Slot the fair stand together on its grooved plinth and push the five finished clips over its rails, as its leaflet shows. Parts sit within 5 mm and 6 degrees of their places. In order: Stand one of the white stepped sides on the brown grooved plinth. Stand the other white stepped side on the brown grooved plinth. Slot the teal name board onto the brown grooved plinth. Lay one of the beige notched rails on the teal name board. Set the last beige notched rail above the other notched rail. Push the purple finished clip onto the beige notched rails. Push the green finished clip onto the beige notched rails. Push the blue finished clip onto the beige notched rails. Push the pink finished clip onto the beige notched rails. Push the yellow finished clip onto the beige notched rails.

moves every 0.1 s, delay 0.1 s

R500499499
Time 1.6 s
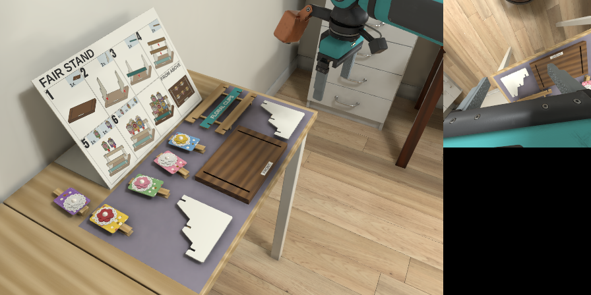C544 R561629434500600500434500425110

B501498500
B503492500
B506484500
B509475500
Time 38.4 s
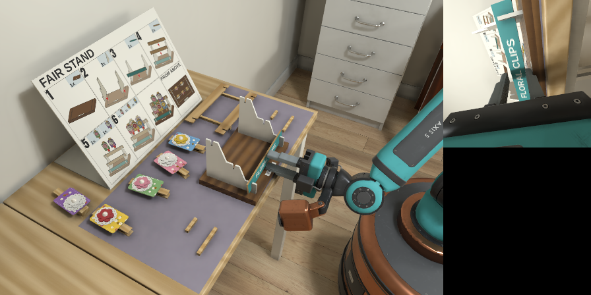C544 R526669415410500544500600500032

R516470519497503488500
R509464535497506482500
R502459549496509477500
R494460559495512472500
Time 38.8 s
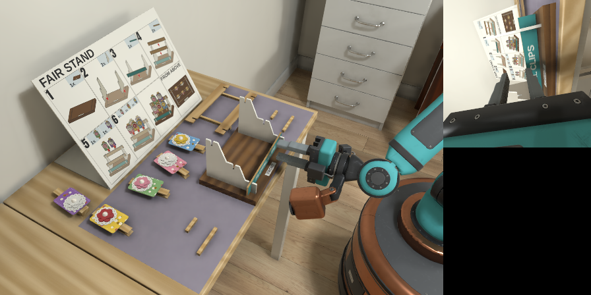C544 R532662419412511546511599498032

R487464564493513468500
R480474566490514466500
R474484566486513466503
R467497565482512466500
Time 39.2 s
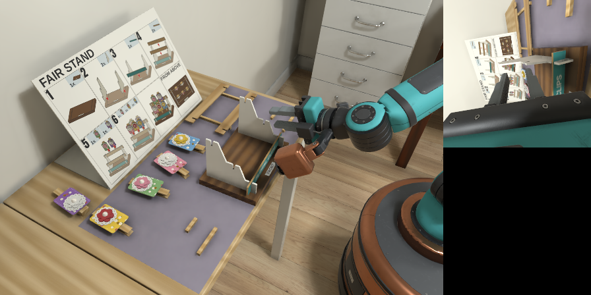C544 R529651437426539556540591489032

R462508562478510467500
R457517558474507468500
R454523555471503469500
R451526552468500471500
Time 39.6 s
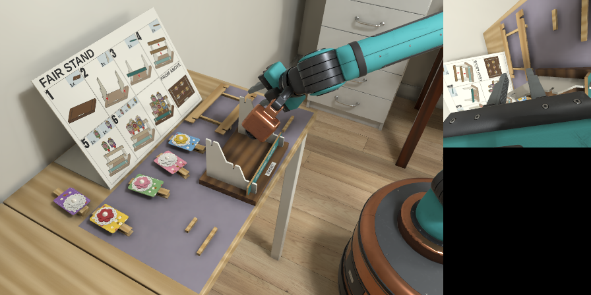C544 R518652456452571552566568467035

R449527550467497472500
R448526548469495474500
R449525545472494477500
R454523539477495481500
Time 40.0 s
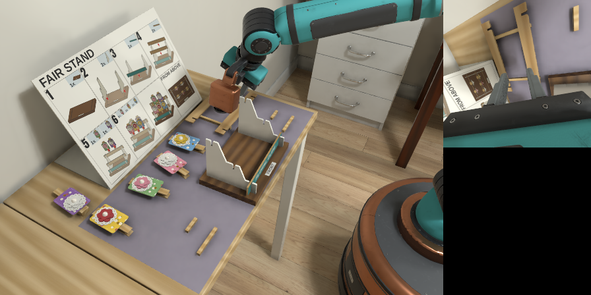C544 R503660472478594524582532452035

R462522532483496485500
R472520523489498489500
R482518516493499492500
R490513509
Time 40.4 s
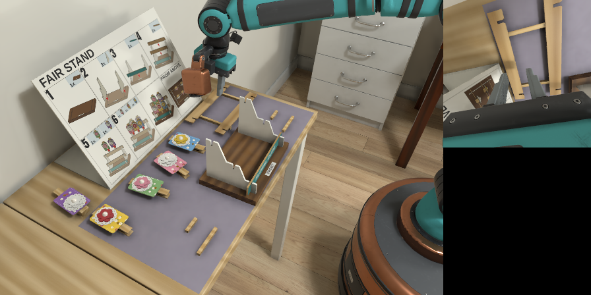C544 R490667482496600503587505452035

hold
hold
hold
hold
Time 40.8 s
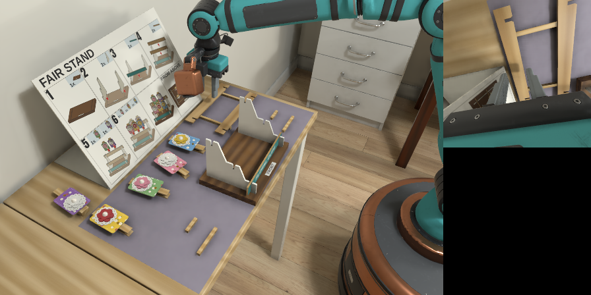C544 R487671484500600500588500452035

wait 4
R501503499
R501509499
R501514499
R501516500
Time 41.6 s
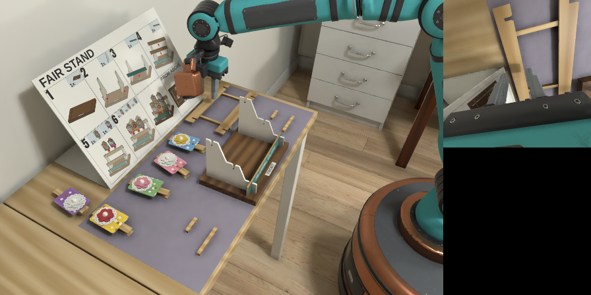C544 R487672484500600500588500452035

R501514500
R501512500
R501508500
R501506500
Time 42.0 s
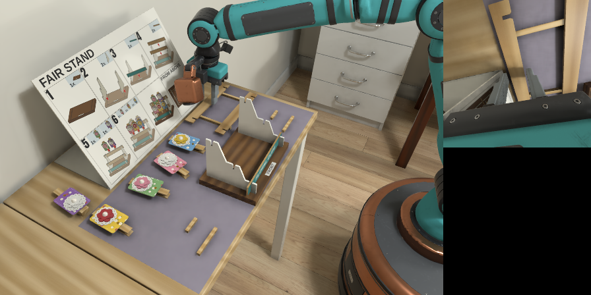C544 R487677484500600500588500452035

hold
hold
R501500500
R501499500500500500465
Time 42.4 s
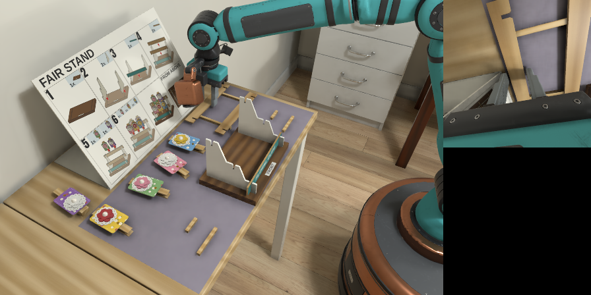C544 R487679484500600500588500452035

hold
hold
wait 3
R502491500
R502481499501500501500
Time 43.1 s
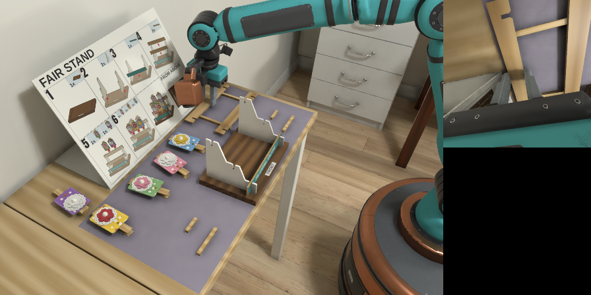C544 R487679484500600500588500452027

R503467495504500505500
R505456489508501510500
R510446477515502516500
R514441466521504522500
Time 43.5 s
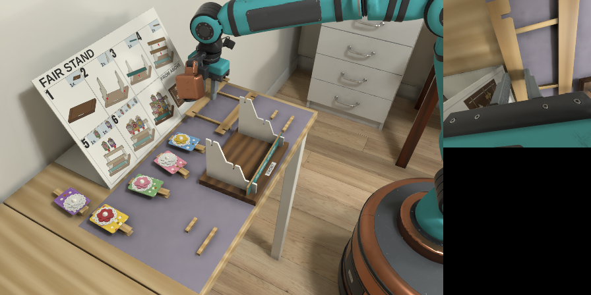C544 R487670483495600504587507452027

R518442456527504526500
R521444451530503529500
R523450448531501531500
R526453447530499532500
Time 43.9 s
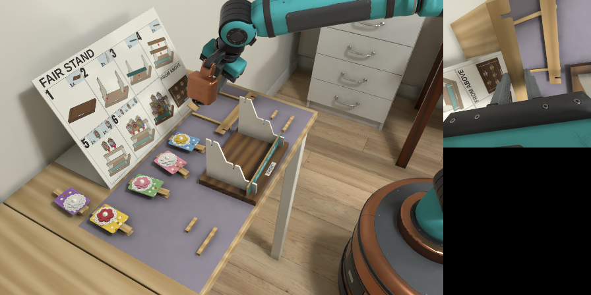C544 R492654470471591531579541454027

R528458445527496533500
R529463445524493534500
R530471444520491534500
R531479444517489534500
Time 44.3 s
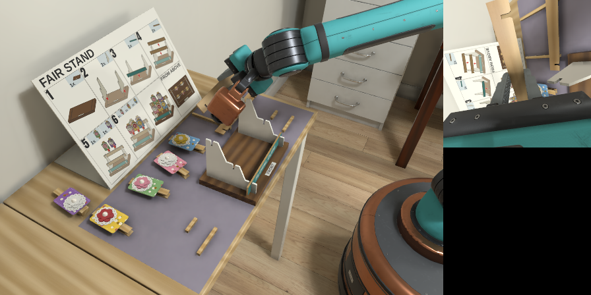C544 R501641455443564552560575473027

R530490443513488533500
R529500442511487532500
R526512442508488531500
R524521443507489530500
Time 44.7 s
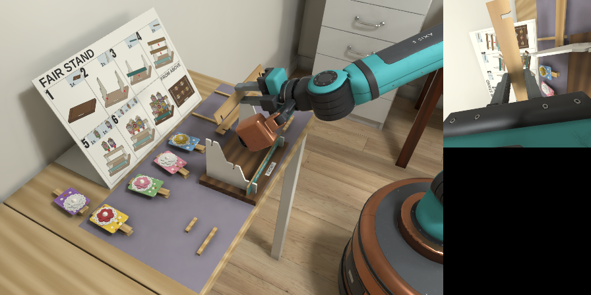C544 R509639438421533552533594491027

R518528450505491527500
R512531459505493522500
R505530473504495516500
R501525485503497511500
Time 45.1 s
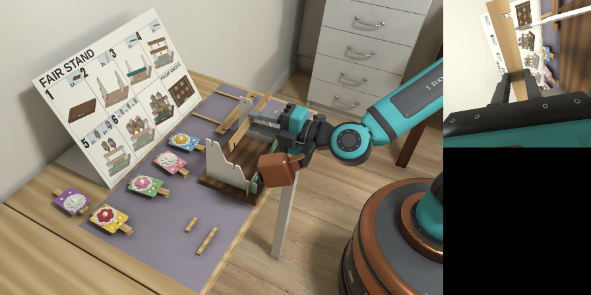C544 R515647423411508545507600498027

R500517493
R500509498
hold
hold
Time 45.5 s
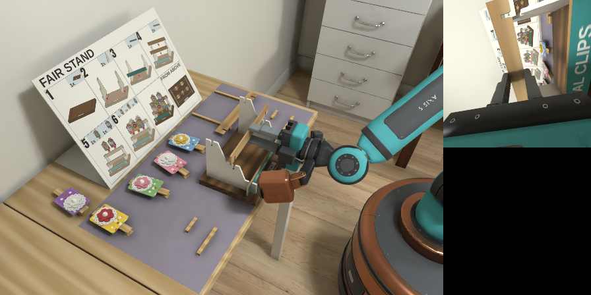C544 R515653421410500544500600500027

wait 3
R502500499
R502503498
R502505498
R502506498
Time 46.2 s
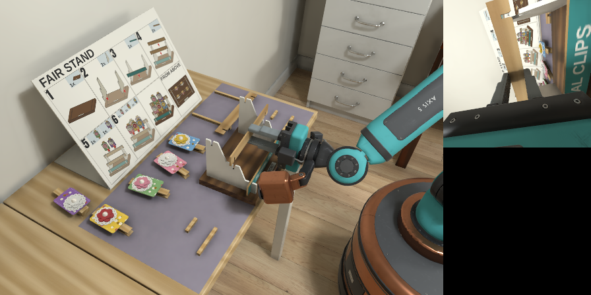C544 R515653421410500544500600500027

R502507499
R502507500
R501507500
R501507500
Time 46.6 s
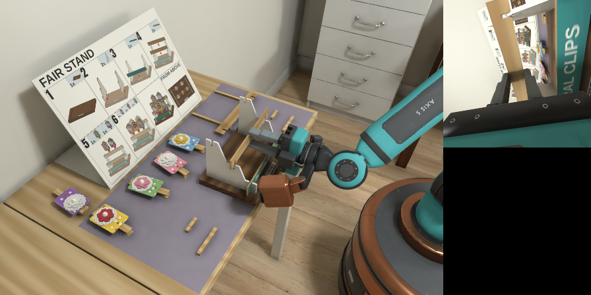C544 R515656420410500544500600500027

R501507500
R501507500
R501507500
R501506500
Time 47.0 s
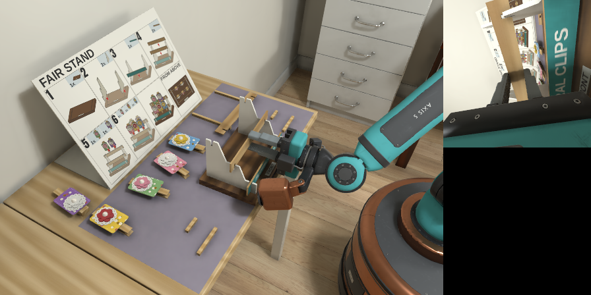C544 R515658420410500544500600500027

R501506500
R501504501
R501503501500500501500
hold
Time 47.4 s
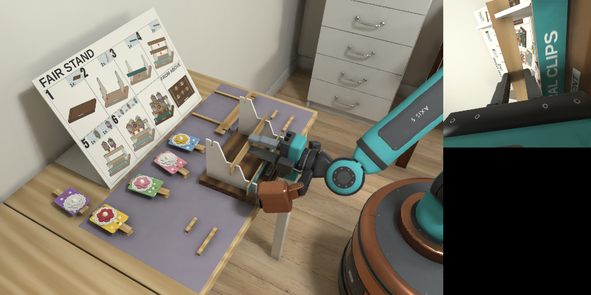C544 R515661420410500544500600500027

R502499500
hold
hold
hold
hold
